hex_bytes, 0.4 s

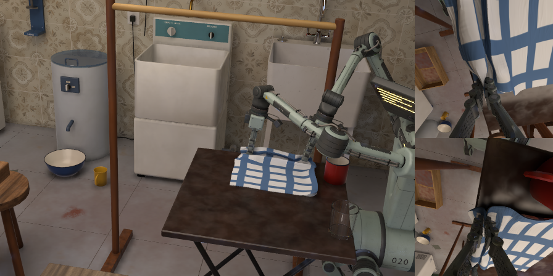R 417 854 1730, -25 97 5, -17 0 -99, 4. L 211 863 1765, -11 99 2, -17 0 -99, 4. Camera 1664, 2 42 91, 100 -6 0

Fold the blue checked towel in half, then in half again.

7F68318047DB7FE80AF3D8028288027F680B804E4E
